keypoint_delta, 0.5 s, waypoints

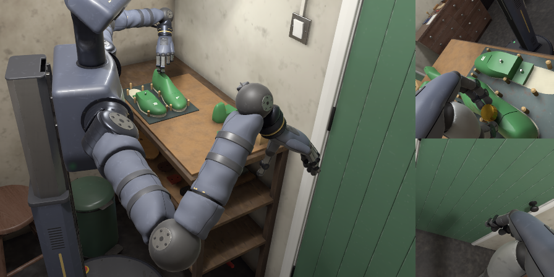R 208 604 768, 0 100 0, 96 0 27, 96, tips 15 -12 123, 21 106 124, 4 106 125, -13 107 122, -28 104 102. L -160 808 1685, 1 100 0, -5 0 100, 26, tips 16 -26 124, 24 -67 125, 7 -68 125, -10 -43 56, -22 -41 51. Base. Camera 925, 3 57 82, 100 -5 0

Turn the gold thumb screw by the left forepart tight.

R500500500t500500500 L498500500455500474543500525t500499500i500501500m500500500r500500500l501501501 B500500500
